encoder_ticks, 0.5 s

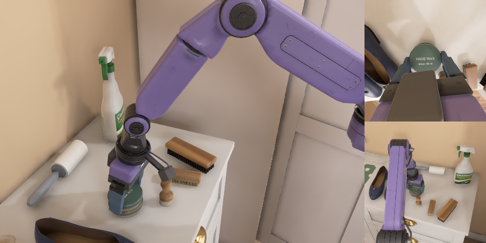R joints 20 -36 56 90 -9 23 24, 579 72 40, 20 0 -98, 0 -100 0, 77. Camera 271 548 604, 29 -78 -55, -93 -36 2
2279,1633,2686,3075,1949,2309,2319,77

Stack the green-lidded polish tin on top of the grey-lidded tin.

2280,1633,2667,3081,1954,2322,2314,94
